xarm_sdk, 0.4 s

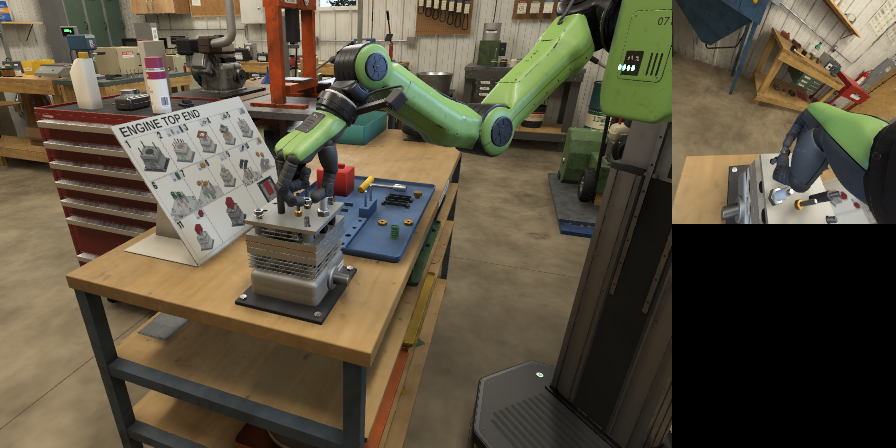R 719 -52 1003, 6 1 -100, 97 24 6, 4, tips 18 32 106, 18 59 108, 6 43 69, -10 41 60. Base. Camera 900 505 1240, -35 -84 -42, -92 38 -1
arm.set_servo_cartesian([719.2, -52.0, 1002.8, 176.4, 0.1, 104.0])
arm.set_gripper_position(33)
arm.move_thumb(17.9, 32.3, 106.2)
arm.move_index(18.2, 58.8, 108.0)
arm.move_middle(6.2, 43.3, 68.6)
arm.move_ring(-9.9, 41.4, 60.0)
base.move(0.0, 0.0, 0.0)

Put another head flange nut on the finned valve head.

arm.set_servo_cartesian([720.0, -53.4, 992.9, 176.5, 0.7, 104.4])
arm.set_gripper_position(10)
arm.move_thumb(18.2, 33.7, 105.3)
arm.move_index(19.1, 55.9, 106.4)
arm.move_middle(6.1, 43.3, 68.5)
